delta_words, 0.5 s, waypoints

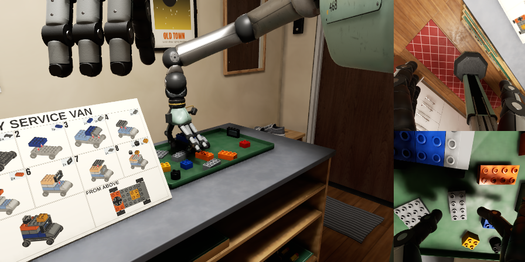R -73 342 931, 2 100 -2, 79 -3 -61, 57, tips 0 -38 145, 23 99 132, 0 37 147, -23 103 129. L -70 1 275, 0 100 0, 10 0 99, 126, tips 0 76 145, 23 -74 147, 0 -74 147, -23 -74 147. Base. Camera 397, -1 29 96, 100 4 0

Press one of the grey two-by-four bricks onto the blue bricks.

R left 1 down 21 ccw 1 close 31t500518500i500503497m500483500r500500500 L right 0 tipaway 0 B500500500
